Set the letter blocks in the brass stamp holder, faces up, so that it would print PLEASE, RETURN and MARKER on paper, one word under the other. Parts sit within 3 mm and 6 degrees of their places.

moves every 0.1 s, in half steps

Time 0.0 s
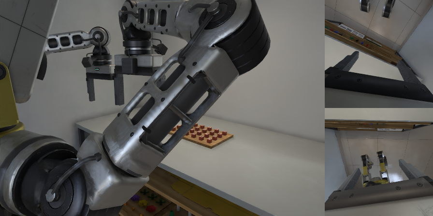C514 R484535387500600500588500452110e522495327 L448544439500600500413500548110e378502430

hold
B500500498
B502500494
B504500488
B506500481
B507500474
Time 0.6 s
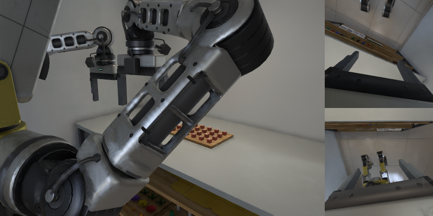C514 R487535386500600500586500449110e522495325 L452544439500600500414500551110e382502433

L502500499 B509500468
B510499462
R502500499 B512499456
B514499451
B516500446
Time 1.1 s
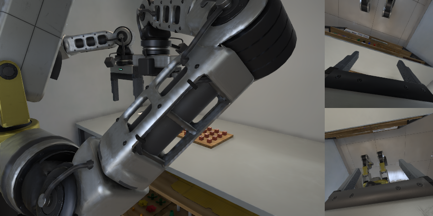C514 R495535381500600500579500438110e523496314 L468544438500600500421500562110e400502441

B517499441
B518499436
B519499432
L502500499 B520499428
B521498424
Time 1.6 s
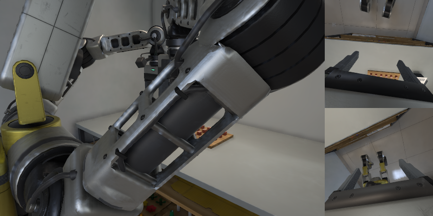C514 R511535368500600500560500420110e521496297 L499544430500600500440500580110e432502450

B522498421
R499500498 B522498419
B523499417
B524498415
B524498414
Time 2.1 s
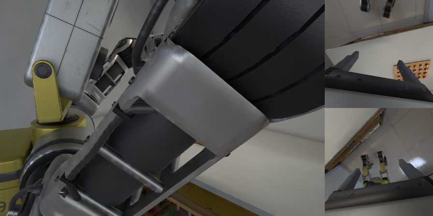C514 R524535347500600500533500406110e512496277 L532544410500600500467500594110e473502450

B524498414
B524498413
R500500500 B524498413
B524498414
B524498416
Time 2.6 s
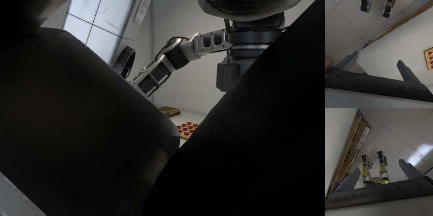C514 R530535323500600500501500400110e497496260 L557544379500600500499500600110e515502436

B524499417
B523499419
B522498422
B521498425
B520499428
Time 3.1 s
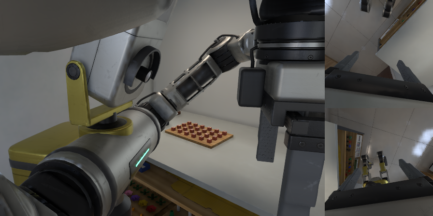C514 R529535302500600500475500403110e479496249 L571544349500600500525500597110e548502412

B518499432
B517499437
R500500500 B516499442
B515499447
B514499452
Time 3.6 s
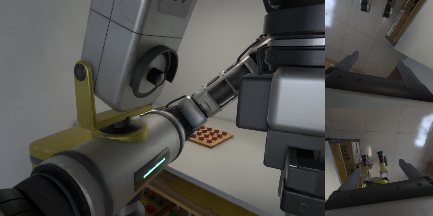C514 R523535282500600500451500413110e463496245 L575544318500600500549500587110e567502388

B512500457
L501500502 B510500463
B509500469
B507500475
B505500481
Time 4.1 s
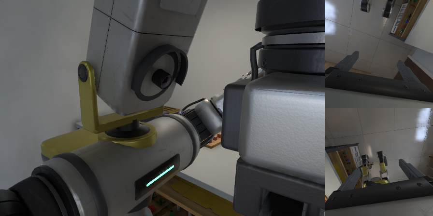C514 R518535273500600500440500420110e454496244 L575544302500600500560500580110e576502373

R501500502 B503500488
L499500503
L501500502
hold
hold
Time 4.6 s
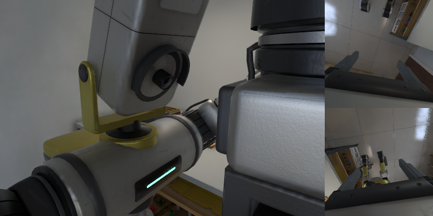C514 R517535272500600500438500421110e452496244 L574544300500600500562500579110e577502370

hold
B499500500
B494500498
B486500495
B476500493
B468500490
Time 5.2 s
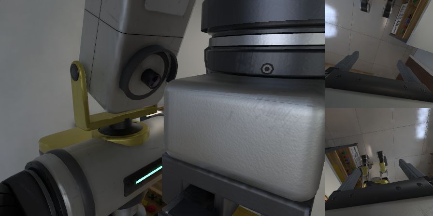C514 R511535276500600500437500422110e447496248 L568545302500600500563500578110e573502373

B460501488
B453501486
B447501484
B442501482
B437501480
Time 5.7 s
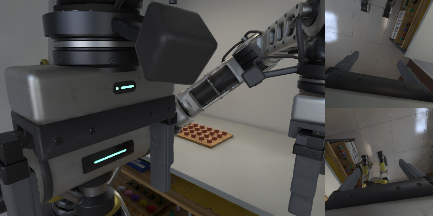C514 R489535290500600500433500426110e422496266 L547544313500600500567500574110e555502384

B433501479
B430501479
B429501478
L500500500 B429502478
B429502478
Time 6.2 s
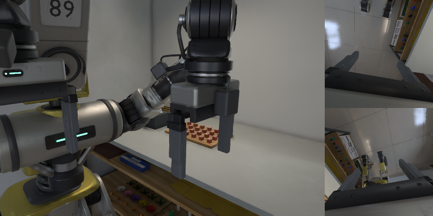C514 R452535315500600500427500432110e387496295 L513544334500600500573500568110e529502401

R500500500 B430501479
B433501479
B437501480
B442501482
B447501484
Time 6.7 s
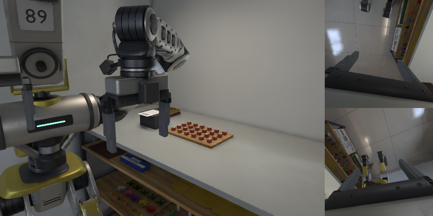C514 R424535339500600500422500437110e357496324 L486544353500600500578500563110e506502420

B454501486
R502500499 B461501488
B468500490
B476500492
B485500495
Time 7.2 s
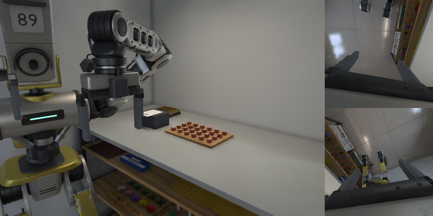C514 R411535352500600500420500440110e341496342 L473544363500600500580500560110e494502431

B494500499
B499500507
B500500520
L503500501 B500500535
R503500501 B500500549
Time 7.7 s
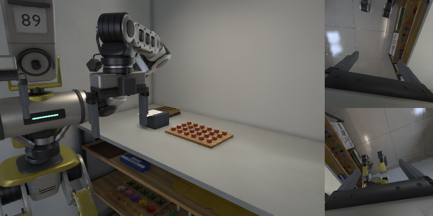C514 R416535355500600500424500435110e345496341 L477544370500600500576500565110e493502438

B500500561
L501500502 B499500568
B499500572
B500500572
B500500569
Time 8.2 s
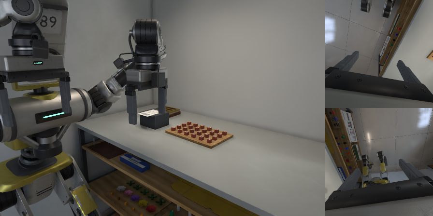C514 R436535364500600500443500418110e370496333 L491544395500600500557500582110e490502463

R500500500 B500500561
B500500551
B500500538
L499500498 B500500523
hold
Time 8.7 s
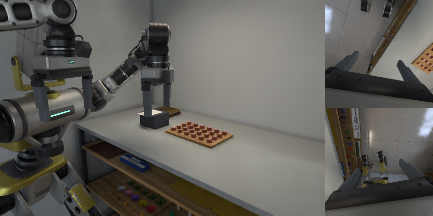C514 R446535371500600500456500410110e388495331 L496544410500600500544500590110e484502480

R497500499 L499500496
hold
L500500500
hold
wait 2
R500498500 L500498500
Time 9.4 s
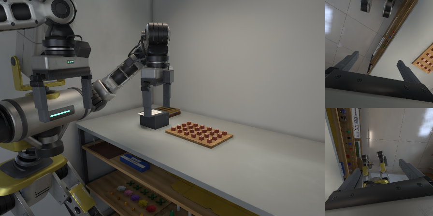C514 R445535371500600500456500410110e387496331 L496544410500600500544500590110e484502480

R500488500e500488500 L500488500e500488500
R500470500e500470500 L500470500e500470500
R500456500e500458500 L500456500e500458500
R500448500e501454502 L500448500e499454498
R500448500e501454502 L500448500e497454499
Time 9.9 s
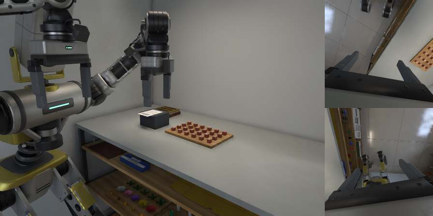C514 R445528371500600500456500410110e387488331 L496537410500600500544500590110e483495479

R500454500e501456502 L500454500e499456498
R500462500e500458500 L500462500e500460500
R500472500e499462498 L500472500e503462501
Re501478496 Le503478503
hold
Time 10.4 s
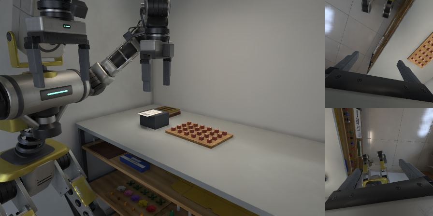C514 R445518371500600500456500410110e387478331 L495527410500600500544500590110e484485480

hold
hold
hold
L509506516500496500500
L520512536500490500500
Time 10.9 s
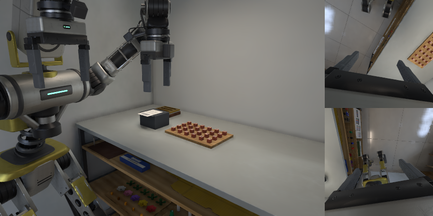C514 R445518371500600500456500410110e387478331 L496527411500600500543500590110e484485481

L532520559500482500500
L541526575500476500500
L550532591500472500500e502522579
L554536598500470500500e497526583
L556536602500470500500e496532579
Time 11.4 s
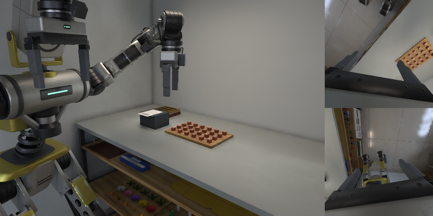C514 R445518371500600500456500410110e387478331 L508535431500600500523500597110e485491499

L556536602500470500500e495536575
L556536602502470499500e491538570
L556538602502470499500e488538562
L556538602500468500500e485538559
L556536602500468500500
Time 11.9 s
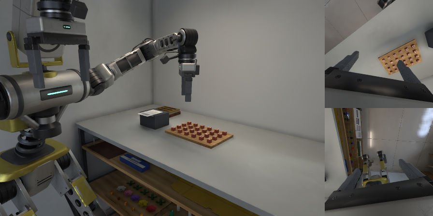C514 R445518371500600500456500410110e387478331 L523545458500600499494501600110e482501518

L556536602502470499500
L556538602502470499500
L556536602500470500500
L556536602500470500500e491524524
L556538602502470499500e494516514
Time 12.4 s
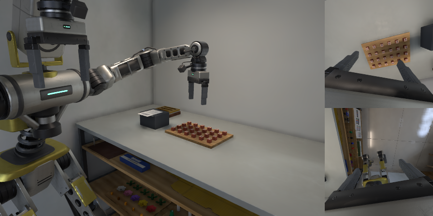C514 R445518371500600500456500410110e387478331 L536554483500600499469500595110e480511528

L557536599501470497500e499524511
L549532589502472499500e505524503
L541526575500476500500e508518498
R500500500 L529516552499484498500
L520508531501490497500
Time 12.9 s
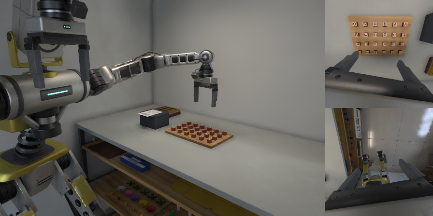C514 R445518371500600500456500410110e387478331 L549562507500600499446500584110e480515528

L511504513
hold
hold
L500500500
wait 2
L502500493500490500460
